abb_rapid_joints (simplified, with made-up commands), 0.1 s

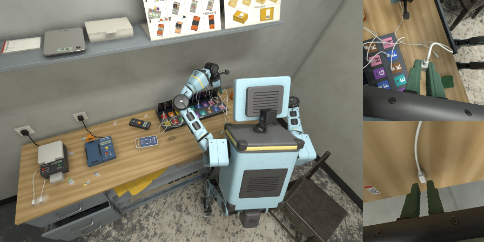R joints 128 23 -120 86 74 -82 -49, 608 -228 851, 26 -44 -86, 90 43 4, 13. L joints 141 37 -85 84 129 -90 -46, 512 125 1164, -9 -49 -87, -98 18 1, 10. Torso joints 388. Base. Camera -433 529 2036, 61 -9 -78, -7 -100 6
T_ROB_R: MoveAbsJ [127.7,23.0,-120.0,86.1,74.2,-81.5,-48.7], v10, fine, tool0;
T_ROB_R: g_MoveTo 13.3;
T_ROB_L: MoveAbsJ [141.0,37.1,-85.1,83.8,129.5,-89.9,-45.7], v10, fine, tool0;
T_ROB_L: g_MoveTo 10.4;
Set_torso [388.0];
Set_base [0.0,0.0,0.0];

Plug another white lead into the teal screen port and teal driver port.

T_ROB_R: MoveAbsJ [127.2,27.0,-113.5,87.1,83.2,-78.6,-48.3], v300, fine, tool0;
T_ROB_R: g_MoveTo 11.3;
T_ROB_L: g_MoveTo 0.0;
